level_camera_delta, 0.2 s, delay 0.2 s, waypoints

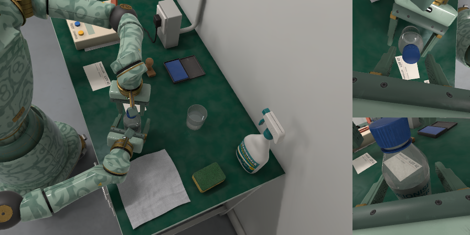R -60 869 473, 19 26 95, 98 1 -20, 88. L -65 779 456, -1 100 -1, -100 -1 6, 56. Camera 921, 9 87 49, 100 -10 0

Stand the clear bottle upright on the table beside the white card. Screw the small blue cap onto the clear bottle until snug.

R498500496500500500500 L500496500500500501500
